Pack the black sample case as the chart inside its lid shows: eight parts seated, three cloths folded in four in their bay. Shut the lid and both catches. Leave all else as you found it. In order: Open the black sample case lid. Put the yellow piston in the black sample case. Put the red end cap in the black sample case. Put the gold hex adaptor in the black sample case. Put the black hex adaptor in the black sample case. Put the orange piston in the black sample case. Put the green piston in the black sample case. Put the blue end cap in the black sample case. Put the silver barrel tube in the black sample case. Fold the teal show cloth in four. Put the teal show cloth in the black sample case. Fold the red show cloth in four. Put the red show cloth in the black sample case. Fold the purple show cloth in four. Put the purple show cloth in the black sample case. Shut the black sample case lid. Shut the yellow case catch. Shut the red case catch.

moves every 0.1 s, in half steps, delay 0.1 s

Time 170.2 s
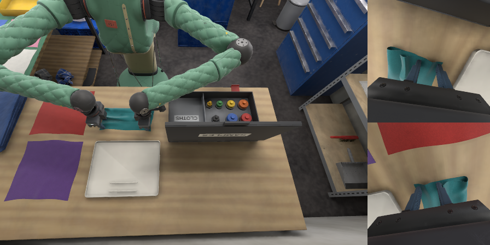C566 R409706341500600500498500600038e290646384 L465706340500600500502500400038e572643407

hold
R499502502500500500492 L499500502500500500492
hold
R499502502500500500492 L499500502501500498492
hold
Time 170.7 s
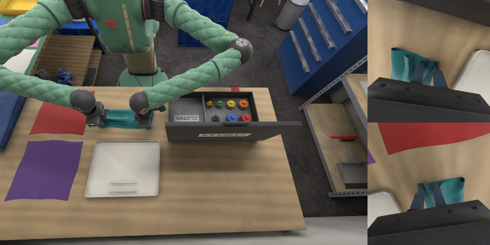C566 R409706341500600500498500600014e290646384 L465706340499600500502500400014e572643407

R499502502500500500494 L499500502500500500494
hold
R498502503500500500497 L499500502500500500497
hold
R499502502500500500497 L498504503500500500497
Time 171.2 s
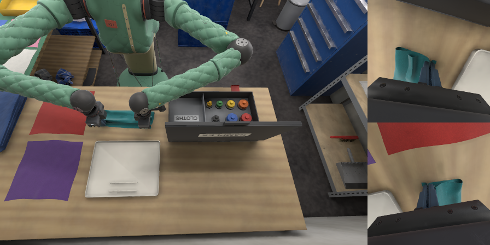C566 R409706341500600500498500600002e290646384 L465706340500600500502500400003e571642407

hold
hold
hold
R499492502 L499492502
R499478502e506492497 L499478502
R499456502e505478498 L499456502
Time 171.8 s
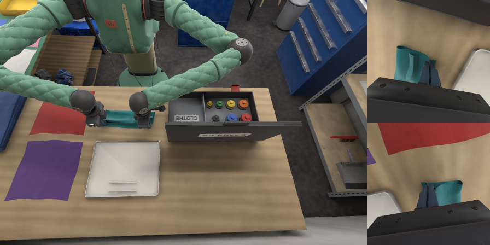C566 R409706341500600500498500600002e290646384 L465705340500600500502500400002e571642407

R498434503 L501434503
R498424503 L500424504e492470498
R497418501 L496418503e489462496
R498420499 L496420503
R498420499 L496420503
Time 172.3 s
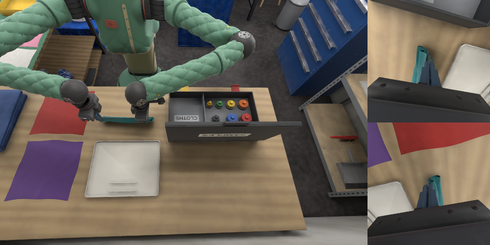C566 R409689341500600500498500600002e290638384 L465689340500600500502500400002e571635408

R498422499e509468500 L498420503
R497422498e508464502 L498420503
R497418498 L498418503
R497420501 L496420503
R497424498 L496422503e483470493
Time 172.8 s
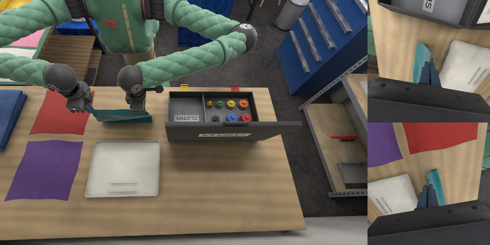C566 R409668340500600500498500600002e292628386 L465668340499600500502500400002e570627409

R497426498 L496426503e486468497
R498434499 L498434503
R497448501 L497448505
R497462501 L496462503
R499478502 L497478501
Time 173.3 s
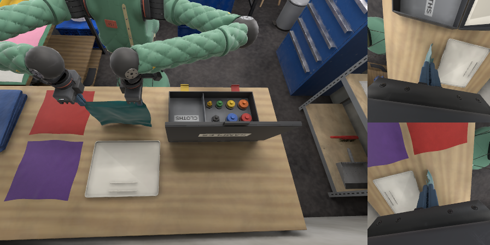C566 R409652339500600500498500600002e294620387 L464652341500600500502500400002e568619410

R499490502 L497490501
hold
L498496503
hold
hold
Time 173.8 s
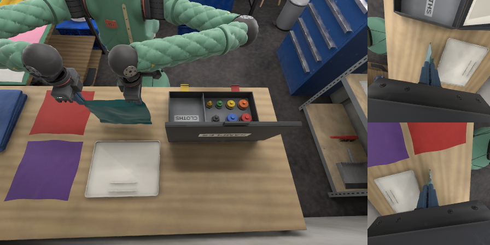C566 R409651339500600500498500600002e294619387 L464650340500600500502500400002e567618410

hold
hold
hold
hold
hold
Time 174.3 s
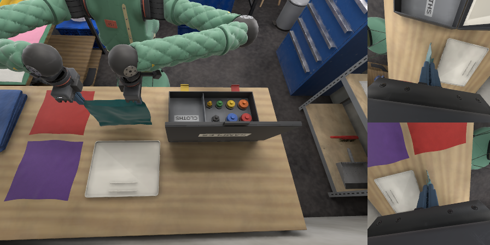C566 R409651339500600500498500600002e294619387 L464650340500600500502500400002e567618410

hold
hold
hold
hold
hold
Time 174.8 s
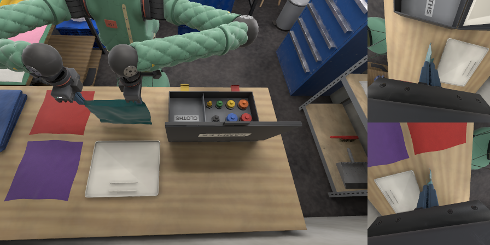C566 R409651339500600500498500600002e294619387 L464650340500600500502500400002e567618410

hold
hold
hold
hold
R498504499 L498504499
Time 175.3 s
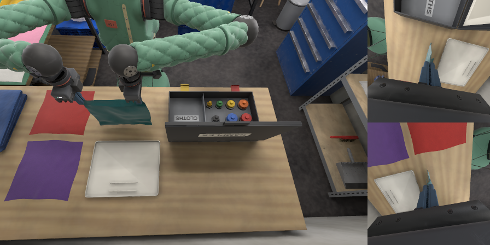C566 R409651339500600500498500600002e294619387 L464650340500600500502500400002e567618410

R498512495 L498512495
R498528495e505520491 L498528495
R498540499e498520495 L498540499
R497540517 L497540517
R498534533 L497534535
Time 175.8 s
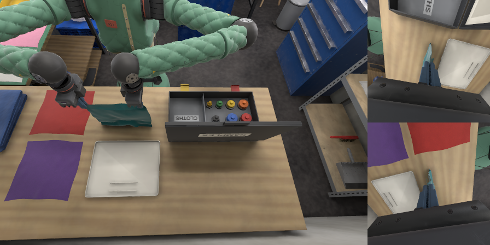C566 R409658338500600500498500600002e294621386 L464658339500600500502500400002e568621409

R498534545 L498532545
R497534546 L498534545
R498538545 L498536545e512518507
R497538542 L497538542e509516505
R498536540 L498536540e510518506
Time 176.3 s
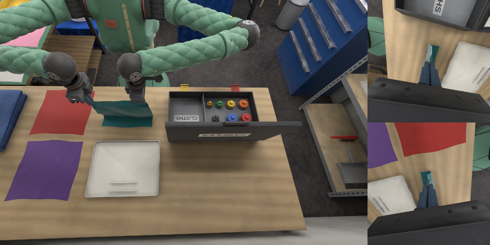C566 R409668349500600500498500600002e289626387 L464667350500600500502500400002e573625412

R497536542 L497538542
R497538542 L497536542
R497538542 L497538542
R498538540e493518501 L497538542
R498538540 L497538542
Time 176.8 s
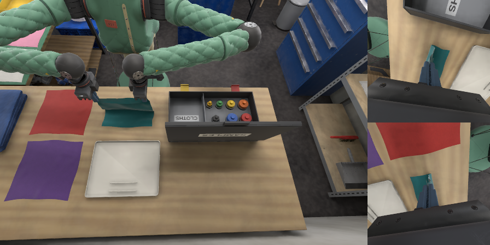C566 R408678360500600500498500600002e286631388 L464678361500600500502500400002e577629415

R498536540 L498536540
R498536540 L499536538
R497532535 L498530533e505512503
R497524526 L497522526
R498516520 L498514520
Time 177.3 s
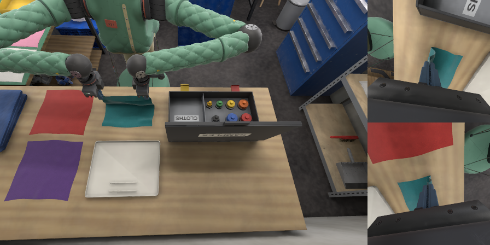C566 R408688369500600500498500600002e284635389 L464688370500600500502500400002e580633418

R499508513 L499508513
L499502506
hold
hold
hold
R498500495 L499498497
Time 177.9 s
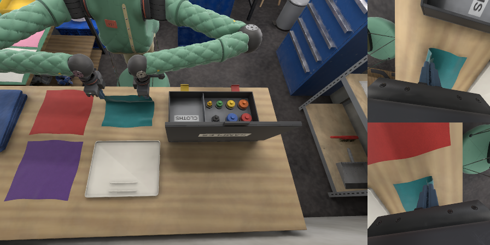C566 R408690371500600500498500600002e284636389 L464690372500600500502500400002e580634419

R500502488 L500502488
R504506477 L502506476
R505508466 L502508467
R505510459 L505508459
R505510459e515508490 L505510459
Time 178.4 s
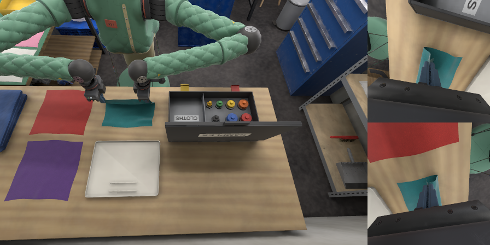C566 R409692365500600501498499600002e285637388 L464691366500600501502501400002e580635417

R505514459 L505514459
R504516461 L503518463e486506483
R502522464 L502522464e485506482
R498526467 L499526465498500499500e484514480
R498532471 L498530471
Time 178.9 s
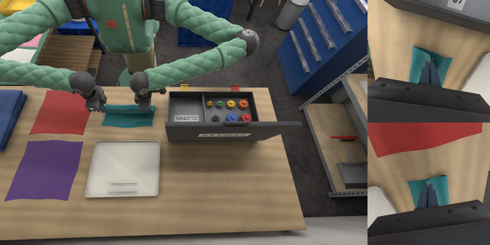C566 R410697354500600500498500600002e288639386 L466697355500600501502501400002e577637414

R498532478 L498530478
R498530492 L499528490
R499524502 L499524502
R499516506 L498516508
R499516506 L499512506
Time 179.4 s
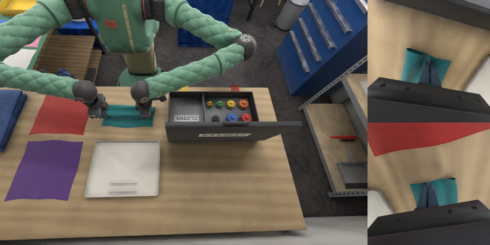C566 R410704351500600500498500600002e289644385 L466704352500600500502500400002e576641412

R498508503 L498508503
hold
R496500503 L501502503
hold
hold
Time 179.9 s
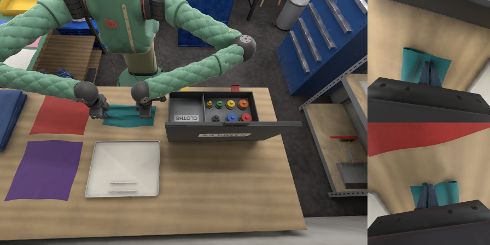C566 R410706351500600500498500600002e289645385 L465706352500600500502500400002e576642412

R499500490500500500540 L500500491500500500540
R497500480500500500540 L502500480500500500540
R497500473500500500540 L500500475501500498540
R498500476499500502527 L499500477501500498540
R499500486 L498500483500500500540
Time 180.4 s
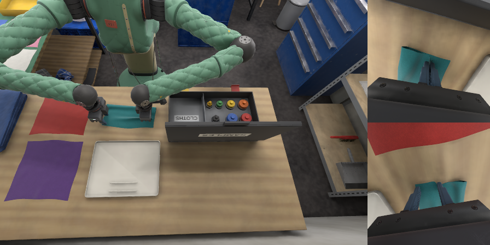C566 R410706347500600500498500600042e290646384 L466706348500600500502500400002e575642411

R499500493 L498500492499500502540
L498498499500500500520
hold
hold
hold
hold
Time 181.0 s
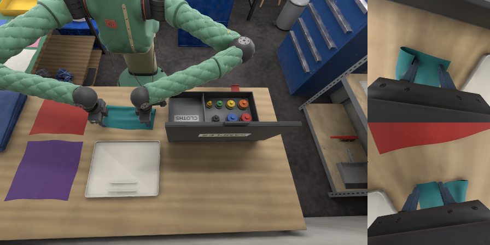C566 R410706345500600500498500600048e291646384 L466706346500600501502501400048e574643410

R499486502 L499484502e492494493
R499472502 L498472499e492490493
R507458508499510497500 L499460497499510502500e493484496
R514454517497522496500e509480496 L497458496499522502500e493488496
R520464522497530496500 L498466495502530501500
R522478522497532496500 L498478492502534501500
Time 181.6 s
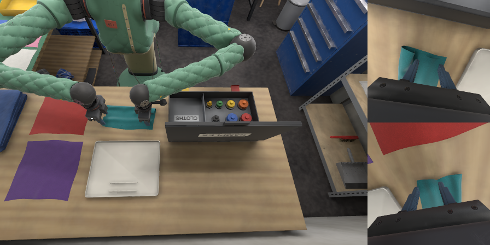C566 R412699346501600500506500600048e291642384 L466700345499600500494500400048e574639411

R522488522497534496500 L499486490502534501500
R522488522497536496500 L499488490501534503500
R521488523497534496500 L499490493503534504500
R523488524497534496500 L498490495503534502500
R523488524497534496500e518492492 L499490493502534501500
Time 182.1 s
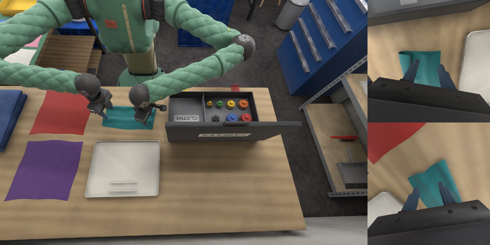C566 R418696352503600497536502593048e293640383 L466696343498600503465502407048e573639410

R524488523497536496500 L499490490502534501500e490500490
R522488522497534496500 L499490493501534503500
R522488522497534496500 L498488492501536503500
R521488523498534495500 L498490492502534501500
R524488523498536495500 L498490492502534501500
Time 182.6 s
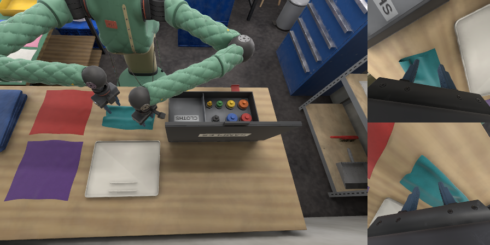C566 R424693357505600493563503578048e297636381 L466695340497600505437502422048e572639409

R527488522497536496500 L498490492502534501500
R528488520497534496500 L499490493501534503500
R530488519497534496500e533490486 L499490493501534503500e488502489
R534488517499534497500 L499488493502534501500
R540488515499534497500 L498486492502534501500
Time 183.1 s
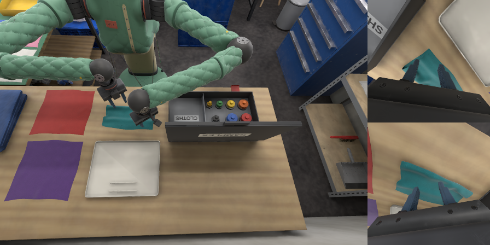C566 R432691362505599489584501554048e303634379 L466693338497600508416502445048e571640407

R546492512499534497500 L499490493503534502500
R560492504498534499500 L500490491503534504500
R574494498498534499500 L500490491501534503500
R583496491500532500500e590494475 L499492493502532501500
R587496487501532498500e598496477 L497490494502532501500
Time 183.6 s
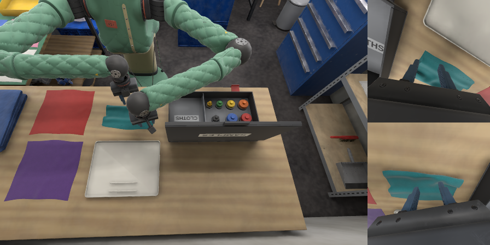C566 R446689364503599487597501525048e319630374 L467691335498599511404501473048e569640405

R578496489501526498500e586500482 L497490494502528501500
R562498491500520500500 L498492495500522500500
R541496493500514500500 L499494497500514500500
R525496496498508499500 L498494499500510500500
R511496501499504497500
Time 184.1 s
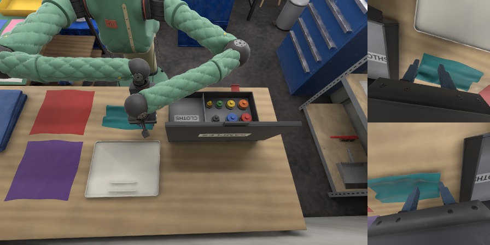C566 R464689361500599488600501504048e339628370 L467689333500599512400500496048e567640403

hold
R497498501500500500500
hold
hold
R499506502503502499500
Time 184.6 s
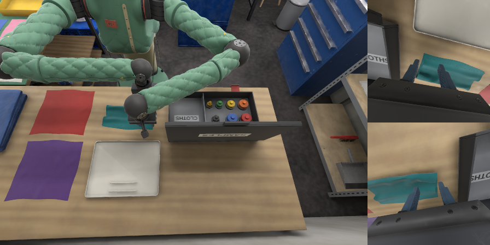C566 R466689361500599488600500502048e340628370 L467689333500599512400500498048e566640403

R496520503504504500500
R496540503509506500500
R497552501512508500500
R499552502513508498500
R498544503510508499500e503538495
